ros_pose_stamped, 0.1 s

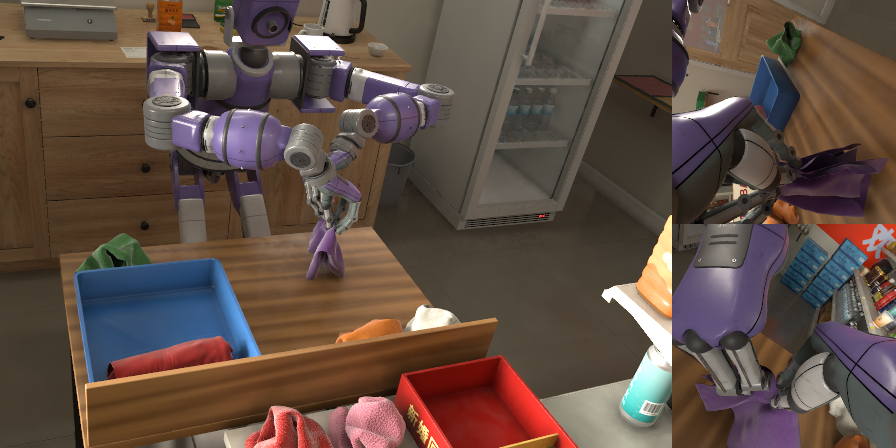R 550 70 150, 0 0 -100, 0 100 0, 0, tips 14 36 126, 21 50 125, 4 50 127, -13 47 122. L 500 65 144, 59 2 -81, -3 100 0, 0, tips 15 -39 124, 26 -47 125, 3 -50 127, -13 -47 121. Base. Camera 1686 -533 927, -75 40 -52, 38 91 16
right_pose: {position: {x: 0.5503, y: 0.0704, z: 0.1496}, orientation: {x: -0.002, y: -1.000, z: 0.000, w: 0.001}}
right_gripper: {position: 0.0000}
right_thumb: {thumb_x: 0.0144, thumb_y: 0.0359, thumb_z: 0.1260}
right_index: {index_x: 0.0212, index_y: 0.0500, index_z: 0.1254}
right_middle: {middle_x: 0.0039, middle_y: 0.0498, middle_z: 0.1266}
right_ring: {ring_x: -0.0128, ring_y: 0.0474, ring_z: 0.1217}
left_pose: {position: {x: 0.4999, y: 0.0653, z: 0.1437}, orientation: {x: -0.015, y: 0.951, z: 0.004, w: 0.308}}
left_gripper: {position: 0.0000}
left_thumb: {thumb_x: 0.0146, thumb_y: -0.0387, thumb_z: 0.1242}
left_index: {index_x: 0.0264, index_y: -0.0473, index_z: 0.1248}
left_middle: {middle_x: 0.0027, middle_y: -0.0504, middle_z: 0.1271}
left_ring: {ring_x: -0.0129, ring_y: -0.0468, ring_z: 0.1213}
base: {forward: 0.0000, left: 0.0000, turn_left: 0.000}

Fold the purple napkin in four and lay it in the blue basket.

right_pose: {position: {x: 0.5538, y: 0.0695, z: 0.1486}, orientation: {x: -0.001, y: -1.000, z: 0.001, w: 0.000}}
right_gripper: {position: 0.0001}
right_thumb: {thumb_x: 0.0154, thumb_y: 0.0499, thumb_z: 0.1220}
right_index: {index_x: 0.0207, index_y: 0.0444, index_z: 0.1236}
right_middle: {middle_x: 0.0044, middle_y: 0.0441, middle_z: 0.1239}
right_ring: {ring_x: -0.0128, ring_y: 0.0476, ring_z: 0.1217}
left_pose: {position: {x: 0.4993, y: 0.0654, z: 0.1438}, orientation: {x: -0.016, y: 0.951, z: 0.005, w: 0.308}}
left_thumb: {thumb_x: 0.0173, thumb_y: -0.0601, thumb_z: 0.1155}
left_index: {index_x: 0.0201, index_y: -0.0363, index_z: 0.1196}
left_middle: {middle_x: 0.0044, middle_y: -0.0402, middle_z: 0.1219}
left_ring: {ring_x: -0.0128, ring_y: -0.0466, ring_z: 0.1213}
base: {forward: -0.0001, left: 0.0001, turn_left: 0.000}
